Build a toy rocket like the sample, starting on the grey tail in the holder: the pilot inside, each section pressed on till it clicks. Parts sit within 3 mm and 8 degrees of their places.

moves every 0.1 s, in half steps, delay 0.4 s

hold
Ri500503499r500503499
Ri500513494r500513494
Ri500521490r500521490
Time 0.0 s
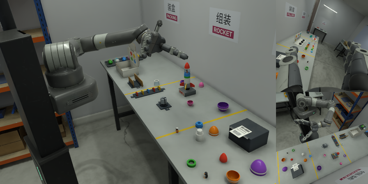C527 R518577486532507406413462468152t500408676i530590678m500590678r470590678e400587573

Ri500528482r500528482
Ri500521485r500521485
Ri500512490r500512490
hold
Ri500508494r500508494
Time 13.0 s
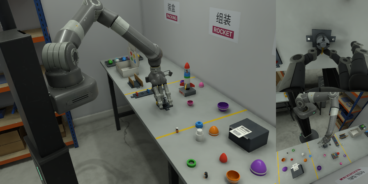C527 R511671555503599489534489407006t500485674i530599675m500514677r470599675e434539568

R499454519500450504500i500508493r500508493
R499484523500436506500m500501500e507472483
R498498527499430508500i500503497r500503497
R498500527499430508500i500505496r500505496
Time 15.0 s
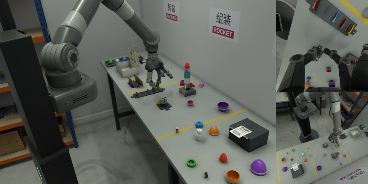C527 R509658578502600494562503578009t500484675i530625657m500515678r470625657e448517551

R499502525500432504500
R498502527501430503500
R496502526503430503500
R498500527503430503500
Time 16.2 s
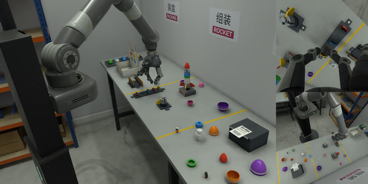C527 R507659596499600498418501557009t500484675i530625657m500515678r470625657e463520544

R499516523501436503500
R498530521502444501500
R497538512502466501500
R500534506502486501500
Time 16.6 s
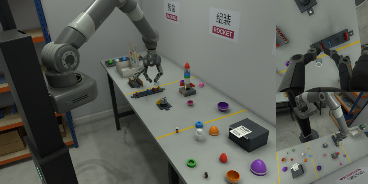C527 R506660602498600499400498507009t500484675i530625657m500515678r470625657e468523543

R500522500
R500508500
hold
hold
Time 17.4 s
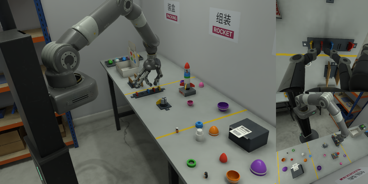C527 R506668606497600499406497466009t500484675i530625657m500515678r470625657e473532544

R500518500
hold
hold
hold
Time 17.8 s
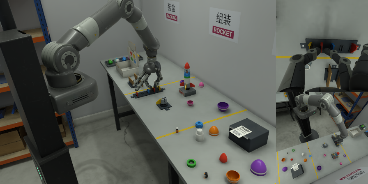C527 R506674607497600499406496466009t500484675i530625657m500515678r470625657e474536545

Rt500504501m500495500
hold
Rm500495500
Rt500505500m500495500
R501490498t500506497i500499501m500491496r500499501
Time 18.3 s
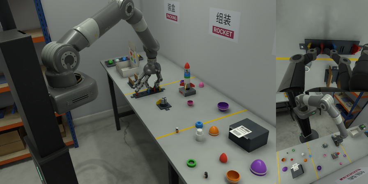C527 R506675607497600499406497466009t500484675i530625657m500515678r470625657e474537546

R501472498t500517491i500495504m500474486r500495504
R500450494t500527484i500493506m500459473r500493506
R502432484t500530482i500493506m500456469r500493506
R511434461499500504500i500492506m500456469r500492506e496444466
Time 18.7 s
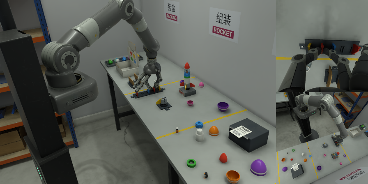C527 R506675607497600499406497466002t500486676i530625657m500512678r470625657e474537546

R519454430498500506500i500492506r500492506
R522474412498500506500i500492506r500492506
R525482406498500506500i500492505r500492505
R523484404497500507500i500492505r500492505
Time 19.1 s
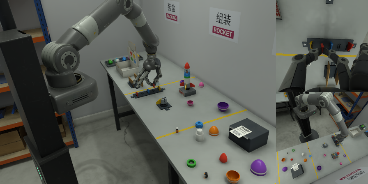C527 R506665605497600499406497466000t500489675i530619662m500509677r470619662e473529542

R523486404497500507500i500493504r500493504
R523494410498500506500i500492504r500492504e532484437
R520508422498500506500e538500438
R515522446i500494503r500494503e534512458
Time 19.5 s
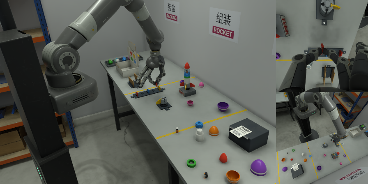C527 R510658590494600498406494466000t500489675i530611668m500509677r470611668e476519531

R506532474i500494503r500494503e523520486
R502528494
hold
hold
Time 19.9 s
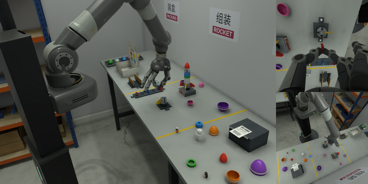C527 R515657568489599497407489466000t500489675i530601674m500509677r470601674e482515517

hold
hold
hold
R500504500
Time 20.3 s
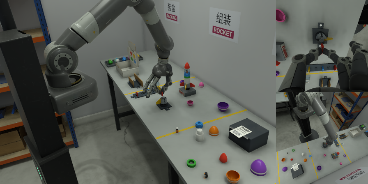C527 R516662565488599496407488466000t500489675i530595676m500509677r470595676e486519515

R500508500
R500508500
R500508500
R498508499
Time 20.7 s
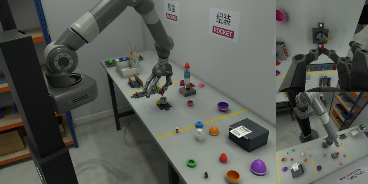C527 R516662565489599496407488466000t500489675i530595676m500509677r470595676e485518516

R498508499
R500506500
hold
hold
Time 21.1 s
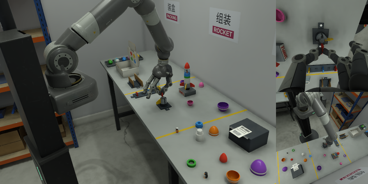C527 R516664565489599496407488466000t500489675i530595676m500509677r470595676e486520516

hold
R500512500
R500524500
R498528499
R500524500
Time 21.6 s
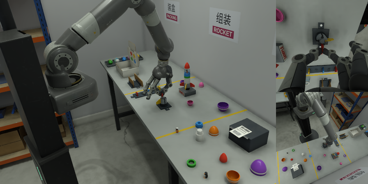C527 R516665565489599496407488466000t500489675i530595676m500509677r470595676e486520516

R501514498
hold
hold
hold
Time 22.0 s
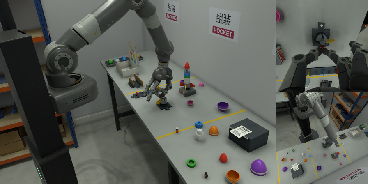C527 R516669565488599496407488466000t500489675i530595676m500509677r470595676e488523517

R499500502t500522489m500465479
R499502502t500508497m500487495
R500502500t500499500m500501500
Rt500498500m500502500
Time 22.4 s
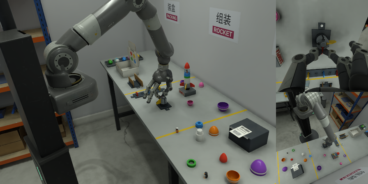C527 R516671564489599496407488466000t500489675i530595676m500509677r470595676e488524518

Rt500497499m500503499
Rt500496499m500503499
hold
Rt500497500i500504498m500502500r500504498
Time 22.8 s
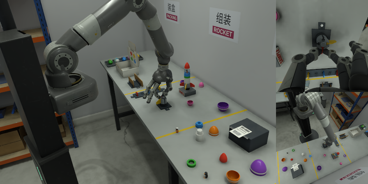C527 R516671565489599496407488466000t500488675i530595676m500511678r470595676e488525518

R500496500t500498501i500530481r500530481
R500480500t500502500i500527483m500496499r500527483
R499460502t500498501i500523484m500501501r500523484
R499440514t500503499i500506495m500495498r500506495
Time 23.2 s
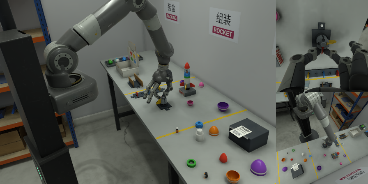C527 R516671565489599496407488466007t500484675i530595676m500514677r470595676e488525518

R498434532501500498500t500499501i500504497m500502501r500504497
R498458564501500496500t500499501
R499488590501500496500
R498506603500500496500
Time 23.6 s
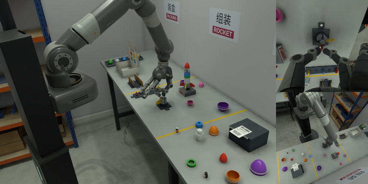C527 R516665565489599496407488466007t500484675i530622659m500514677r470622659e487522517

R500506603500500494500
R497506600502500494500
R497510598502500494500
R500522586502500494500
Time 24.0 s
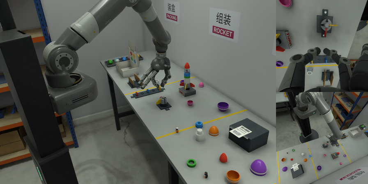C527 R516658580491600497406491466008t500483676i530624657m500515678r470624657e483519521

R499534568502500494500
R500540539
R501536513
R502522501
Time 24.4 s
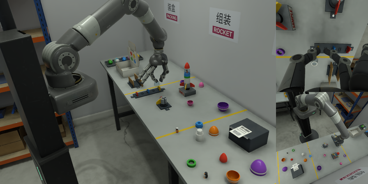C527 R516660603495600498406494467009t500483676i530624657m500515678r470624657e480529535

hold
hold
hold
R500516500
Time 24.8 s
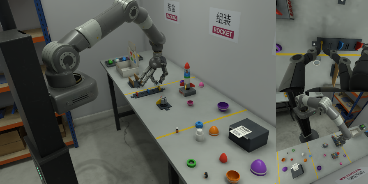C527 R516668610497600498406496467009t500483676i530624657m500515678r470624657e479540542

R499530502
R497536501
R500530500
R500516500
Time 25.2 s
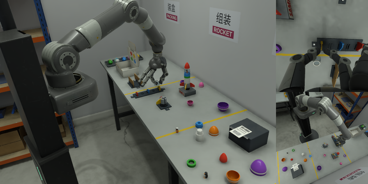C527 R516668610497600499406497467009t500483676i530624657m500515678r470624657e479540542

R500504500
hold
hold
Rt500504500m500497500
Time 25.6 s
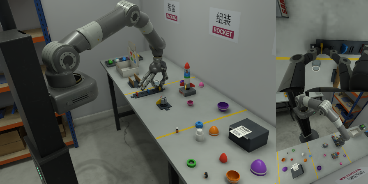C527 R515675610497600498406496467009t500483676i530624657m500515678r470624657e480545543

Rt500505500m500496500
Rt500505500m500496500
Rt500505500m500496500
R500496500t500501500m500499500
R500480500t500511495i500497503m500482492r500497503
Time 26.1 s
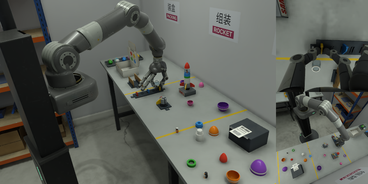C527 R515675610497600498406497466007t500484676i530624657m500514678r470624657e480545543

R501460498t500522487i500493506m500465479r500493506
R503440486502510501500t500530481m500455469
R505430472501524503500i500492506m500457470r500492506
R511446451501542503500t500529483i500492506m500456470r500492506e495438470
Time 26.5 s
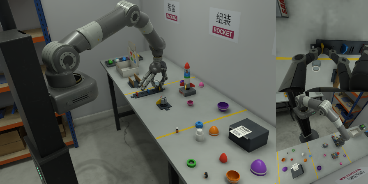C527 R515675610497600498406496467002t500487676i530625657m500512678r470625657e480545543

R513470434500558504500i500492506r500492506
R516486427500566504500i500492505r500492505
R517488425500566504500i500492505r500492505
R515490424500564504500i500492505r500492505
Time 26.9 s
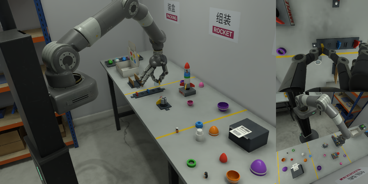C527 R516662606496600500402496479000t500490675i530617664m500510677r470617664e479535539

R514490428502564505500i500492505r500492505
R514490426500564504500i500492504r500492504
R515490424500564504500
R514490426500564504500
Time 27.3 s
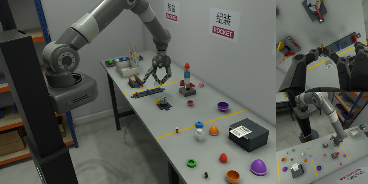C527 R520658590494600504404493528000t500490675i530607670m500510677r470607670e479524531

R516492429500564504500i500496501r500496501
R513504434501558503500
R510518442501550503500
R506528464501530503500
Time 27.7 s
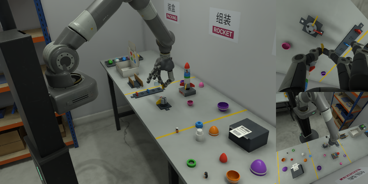C527 R522656576494600507425491566000t500490675i530599675m500510677r470599675e479515522

R503532486500512500500
R501522498
R500508500500500500500
hold
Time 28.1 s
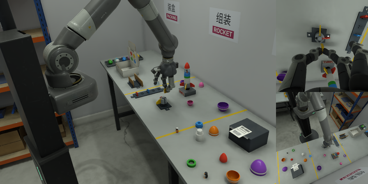C527 R525657561496599511462488592000t500490675i530595676m500510677r470595676e479511516

hold
hold
R499502502
R497506501503498499500
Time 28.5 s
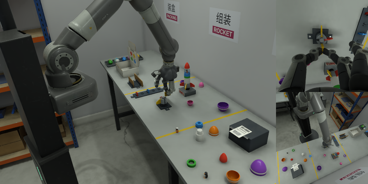C527 R526662559496599511467488594000t500490675i530594676m500510677r470594676e482514516

R498508499
R500508500
R502508501
R500510500
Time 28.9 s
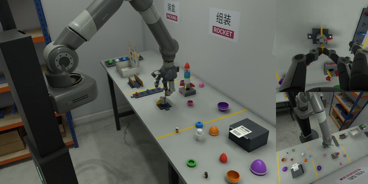C527 R526662560496599512467488593000t500490675i530594676m500510677r470594676e482514516

hold
hold
hold
R498496499
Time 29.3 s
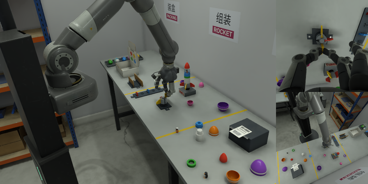C527 R526664560496599513466487593000t500490675i530594676m500510677r470594676e483515516

R498490499
R500490500
hold
hold
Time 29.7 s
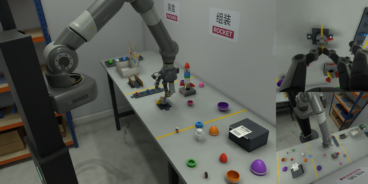C527 R526664559496599513466487593000t500490675i530594676m500510677r470594676e483515516

hold
R500500500
Re496500509
R500504500
R500506500
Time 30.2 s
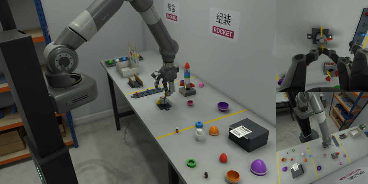C527 R526663559496599513466487593000t500490675i530594676m500510677r470594676e482514515

R500508500
R500508500
R498506499
hold
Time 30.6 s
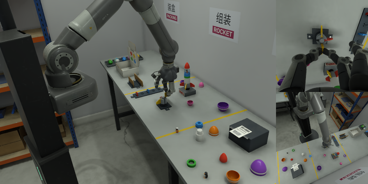C527 R526663559496599513466487593000t500490675i530594676m500510677r470594676e482514517

hold
R500500500
R500502500
R500512500
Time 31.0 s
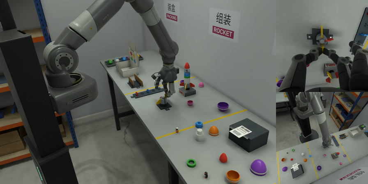C527 R526665559496599513466487593000t500490675i530594676m500510677r470594676e482515517

R500522500
R500528500
R500524500
R500514500
hold
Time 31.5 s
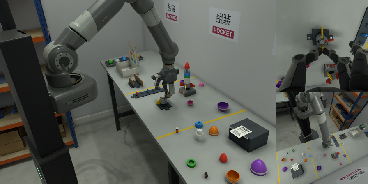C527 R525666559496599513466487593000t500490675i530594676m500510677r470594676e483516517

hold
R500502500t500521489m500465479
Rt500507497m500487495
R500502500t500499500m500501500
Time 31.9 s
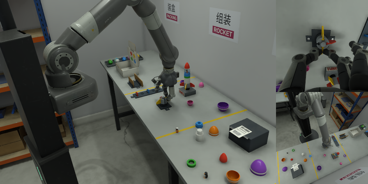C527 R525671559496599513466487593000t500490675i530594676m500510677r470594676e485519518

Rt500498500m500502500
Rt500497500m500503500
Rt500497499m500503499
Rt500497500i500502499r500502499
Rt500497500i500506498m500502500r500506498
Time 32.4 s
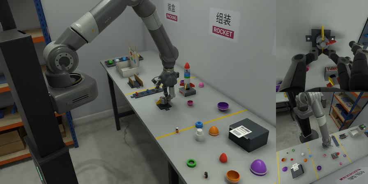C527 R526671560496599513466487593000t500488675i530594676m500511678r470594676e485520518

R500496500t500499501i500515492m500500501r500515492
R500480500t500499501i500517491m500500501r500517491
R499460502500498500500t500499501i500516490r500516490
R491442507498490499500i500514490r500514490
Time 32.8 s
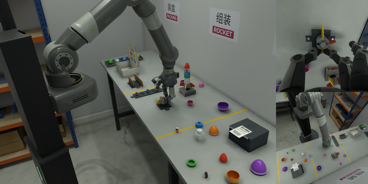C527 R525671560496599513466487593006t500485675i530595676m500514677r470595676e485520518

R479434515498480499500t500499500i500512491r500512491
R460454529498464499500i500509493r500509493
R447482541499450497500
R439500549497444497500i500502498r500502498
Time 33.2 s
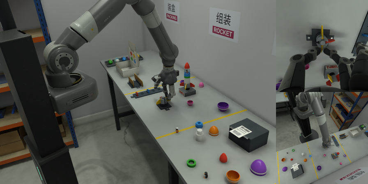C527 R526667560496599513465487593008t500484676i530612667m500515678r470612667e483517517

R439504549497444497500
R439504549497444497500
R440504547499444497500
R440504547499444497500
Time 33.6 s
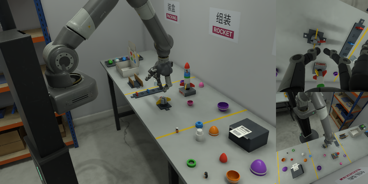C527 R519657564495599511447488584009t500483676i530623658m500515678r470623658e477510518

R439504545499444497500
R438504546497444497500
R438504546497444497500e474508537
R440504547499444497500e475508535
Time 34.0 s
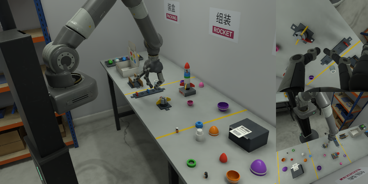C527 R504658576494600506413492549009t500483676i530625657m500515678r470625657e474510524

R440506547499444497500
R447518541499450497500
R456534534499460497500
R475538520501476498500
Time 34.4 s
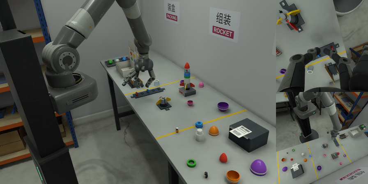C527 R492659585494600502401494513009t500483676i530625657m500515678r470625657e469511531

R491534507500492500500
R500520500
hold
hold
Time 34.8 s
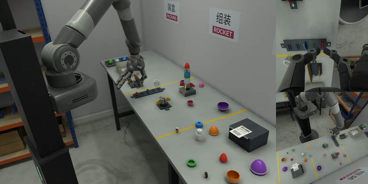C527 R479663595497600499405496470009t500483676i530625657m500515678r470625657e465515538

hold
hold
R501516498
R499530497
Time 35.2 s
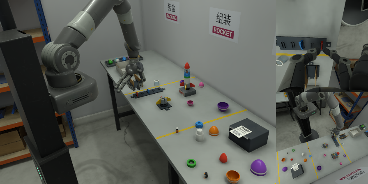C527 R478668596497600499406496466009t500483676i530625657m500515678r470625657e466519541

R498536499
R500530500
R500518500
hold
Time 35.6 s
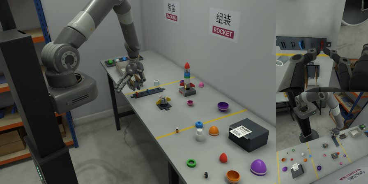C527 R478669596497600499406496466009t500483676i530625657m500515678r470625657e466520541

hold
hold
Rt500505500m500496500
hold
